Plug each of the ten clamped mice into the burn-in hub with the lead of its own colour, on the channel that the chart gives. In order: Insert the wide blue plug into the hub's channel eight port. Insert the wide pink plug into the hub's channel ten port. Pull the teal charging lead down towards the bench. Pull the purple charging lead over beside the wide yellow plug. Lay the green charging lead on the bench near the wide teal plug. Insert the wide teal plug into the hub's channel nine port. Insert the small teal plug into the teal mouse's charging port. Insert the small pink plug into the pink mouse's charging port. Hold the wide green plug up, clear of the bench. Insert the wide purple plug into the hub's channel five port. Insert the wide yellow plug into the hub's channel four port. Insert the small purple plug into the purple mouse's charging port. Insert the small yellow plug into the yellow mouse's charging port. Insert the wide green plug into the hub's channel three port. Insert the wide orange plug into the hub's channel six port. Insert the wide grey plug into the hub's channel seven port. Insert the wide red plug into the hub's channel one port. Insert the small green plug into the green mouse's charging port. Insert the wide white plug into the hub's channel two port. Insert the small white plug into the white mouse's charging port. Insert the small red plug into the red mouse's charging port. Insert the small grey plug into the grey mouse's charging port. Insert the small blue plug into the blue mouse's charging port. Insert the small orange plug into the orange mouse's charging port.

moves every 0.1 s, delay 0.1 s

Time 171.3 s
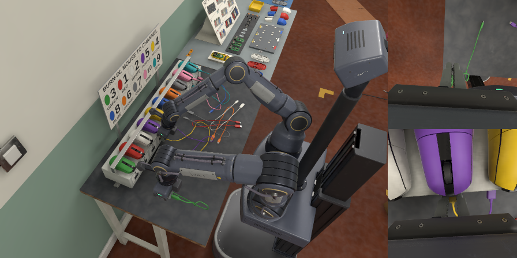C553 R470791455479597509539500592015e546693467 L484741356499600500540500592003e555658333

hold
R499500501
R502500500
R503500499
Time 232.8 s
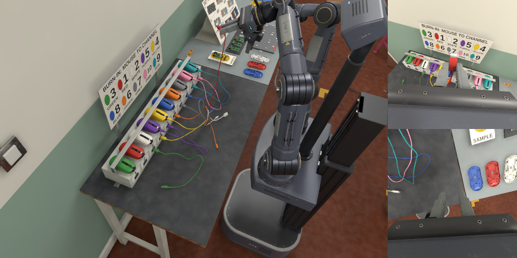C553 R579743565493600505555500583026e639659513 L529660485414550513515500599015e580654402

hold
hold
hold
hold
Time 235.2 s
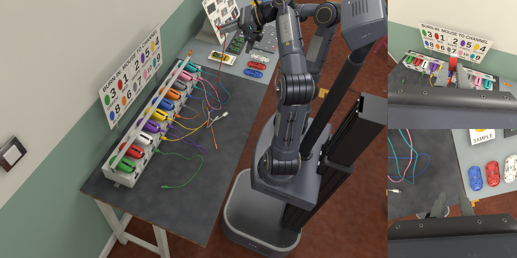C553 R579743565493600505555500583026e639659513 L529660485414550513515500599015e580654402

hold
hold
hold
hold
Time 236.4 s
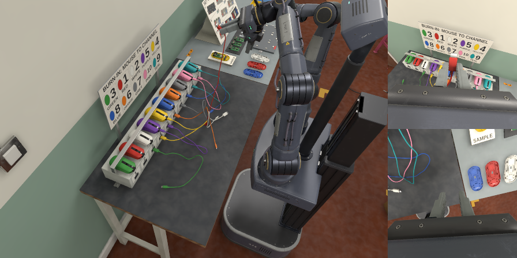C553 R579743565493600505555500583026e639659513 L529660485414550513515500599015e580654402

R489505477503488505500
R481508463504481509500
R475511454505475512500
R472513448505472514500
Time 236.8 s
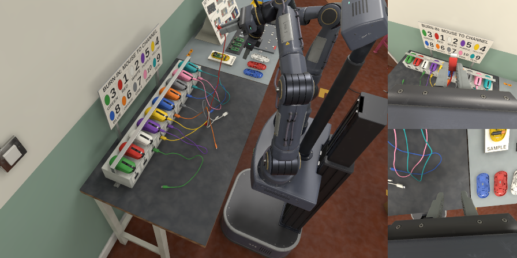C553 R574746555483598507538500592042e642658510 L529660485414550513515500599015e580654402

R471513445503471514500
R470513445502471515500
R469514444500470515500
R470515444498469516500
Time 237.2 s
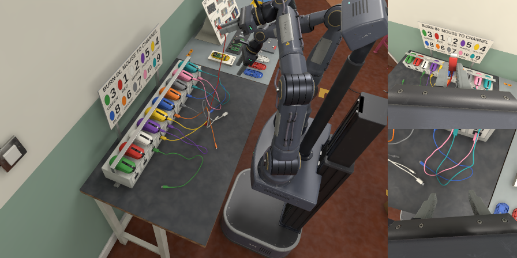C553 R562752533462593500498499600064e646658507 L529660485414550513515500599015e580654402

R470514445497470515500
R470514446495471515500
R470514445494470514500
R471513448493471513500
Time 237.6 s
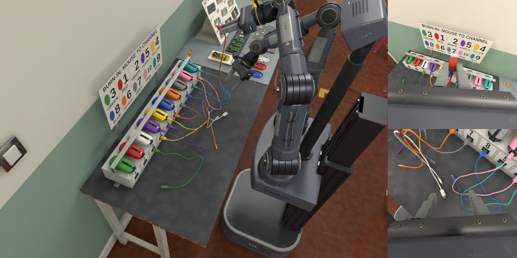C553 R551757513450584480462500592064e640658512 L530660485414550513515500599015e580654402

R474511453492474511500
R480509463493480509500
R485506474495486506500
R492502485497493504500
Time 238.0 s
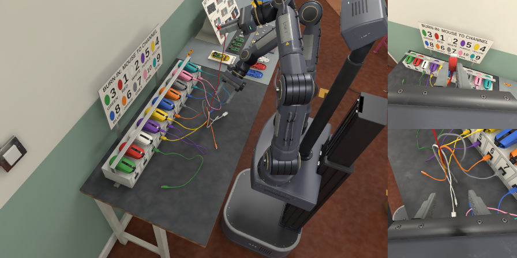C553 R540763493451573452430500571064e625663523 L529660485414550513515500599015e580654402

hold
hold
hold
hold
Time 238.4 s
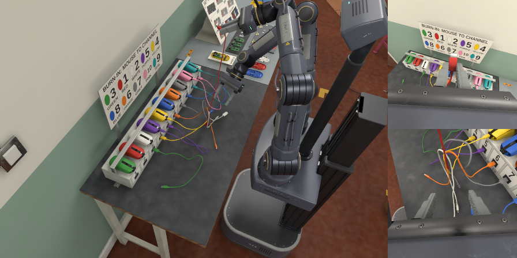C553 R539763491451571449427499569064e622665525 L530660485414550513515500599015e580654402

hold
hold
R500500498
hold
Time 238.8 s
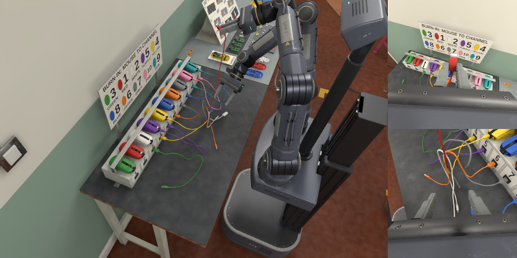C553 R539763491451571449427499569064e622665526 L529660485414550513515500599015e580654402

hold
hold
L495495491500498501500
L488490483500496501500
L482486476500494502500
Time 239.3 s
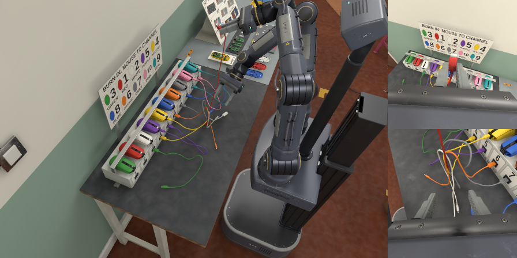C553 R539763491451571449427500569064e621665526 L529659484414550512514500599015e580654402

L480485474500493502500
L481484474500493503500
L482483472500493503500
L486481470500492503500
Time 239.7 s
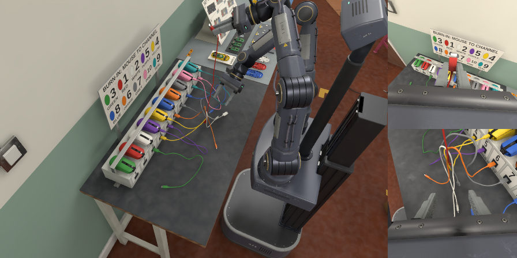C553 R539763491451571449427500569064e621665526 L521654474412547504505500600015e579654399

L490479469500491502500
L496477468500490502500
L501476467500490503500
L505476467500490503500
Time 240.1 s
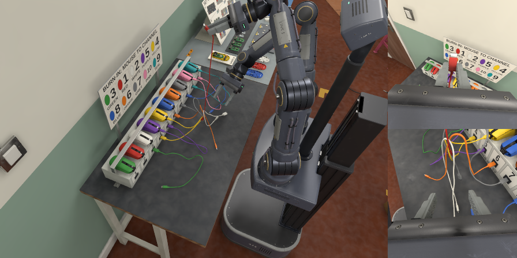C553 R539763491451571449427500569064e621665526 L516646462411545493493500600015e579654396

L506476466500490503500
L506476467499490503500
L506476467499489503500
L506476467499489502500
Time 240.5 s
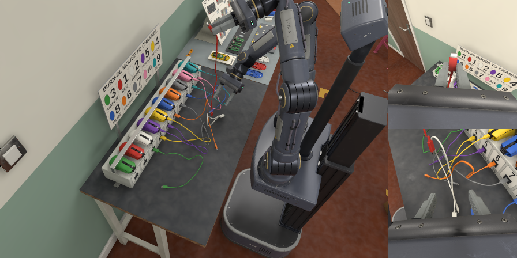C553 R539763491451571449427499569064e621665526 L518636449411541481479500598015e581654394

L506476468499490502500
L505479472499492502500
L504484478500493502500
L503491487
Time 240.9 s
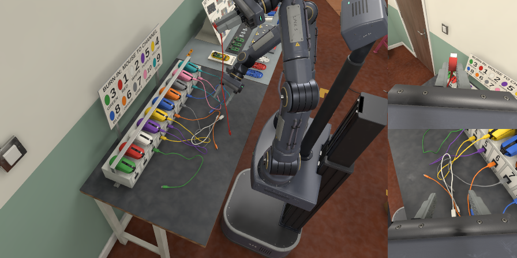C553 R539763491451571449427500569064e621665526 L521627437413538469466501594015e582653395

hold
hold
hold
hold
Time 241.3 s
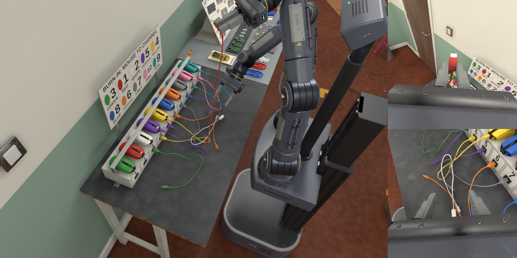C553 R539764491451571449427500569064e621665526 L521624434414538466463500593015e582653395

hold
hold
hold
hold
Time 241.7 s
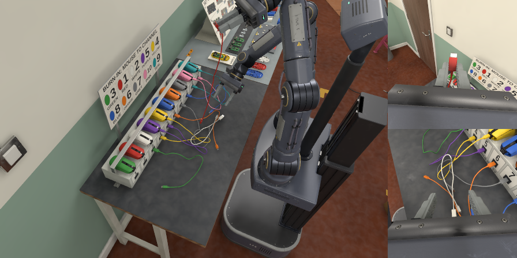C553 R539763491451571449427500569064e621665526 L521625434414538466463500593015e582653395

hold
hold
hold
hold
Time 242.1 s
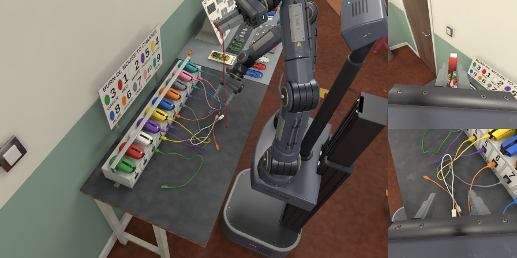C553 R539763491451571449427500569064e621665526 L521625434414538466463500593015e582653395

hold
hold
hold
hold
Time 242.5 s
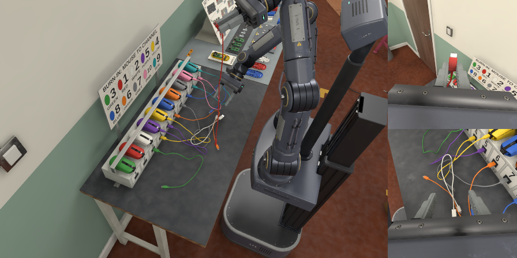C553 R539763491451571449427500569064e621665526 L521625434414538466463500593015e582653395

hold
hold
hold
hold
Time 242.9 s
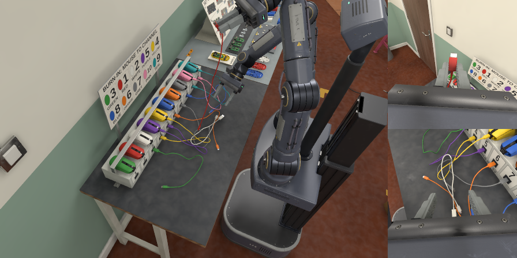C553 R539763491451571449427500569064e621665526 L521625434414538466463500593015e582653395

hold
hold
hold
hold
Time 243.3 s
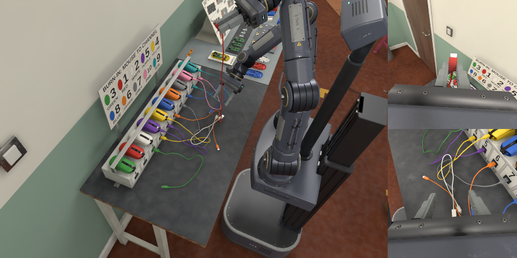C553 R539763491451571449427500569064e621665526 L521625434414538466463500593015e582653395

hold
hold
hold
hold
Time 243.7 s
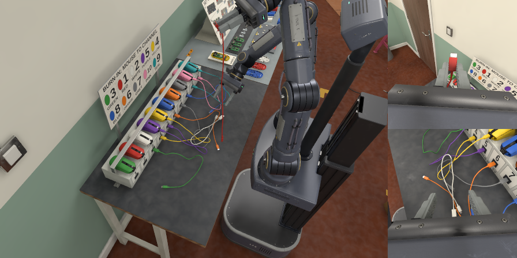C553 R539763491451571449427500569064e621665526 L521625434414538466463500593015e582653395

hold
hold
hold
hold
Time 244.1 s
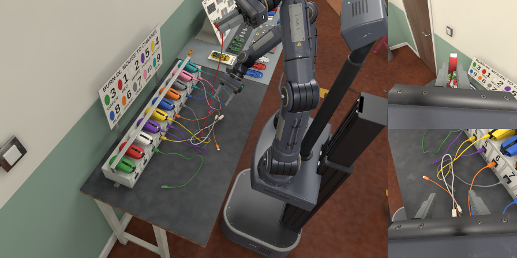C553 R539763491451571449427500569064e621665526 L521625434414538466463500593015e582653395

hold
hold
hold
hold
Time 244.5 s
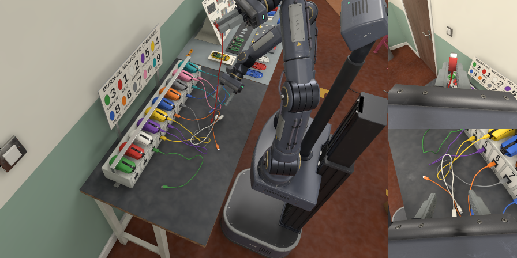C553 R539763491451571449427500569064e621665526 L521625434414538466463500593015e582653395

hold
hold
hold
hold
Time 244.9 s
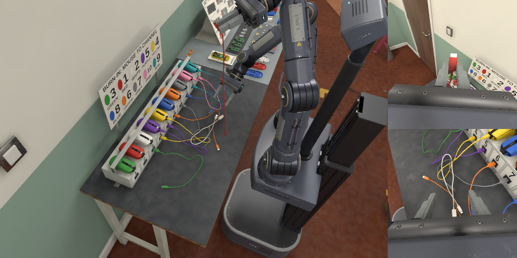C553 R539763491451571449427500569064e621665526 L521625434414538466463500593015e582653395

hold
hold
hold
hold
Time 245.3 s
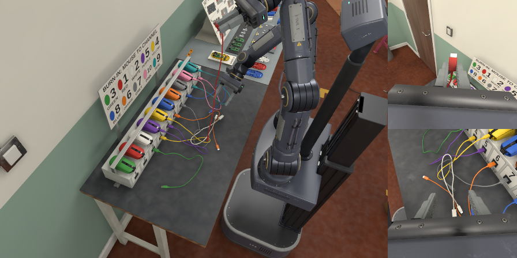C553 R539763491451571449427500569064e621665526 L521625434414538466463500593015e582653395

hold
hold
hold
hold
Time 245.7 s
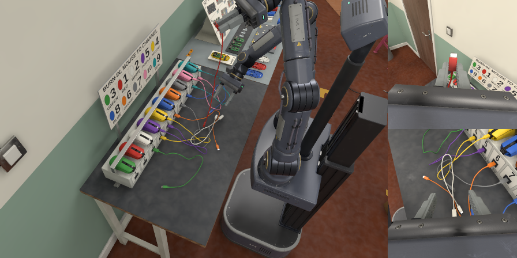C553 R539763491451571449427500569064e621665526 L521625434414538466463500593015e582653395

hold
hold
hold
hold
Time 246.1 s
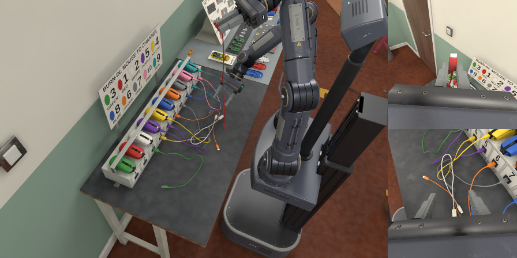C553 R539763491451571449427500569064e621665526 L521625434414538466463500593015e582653395

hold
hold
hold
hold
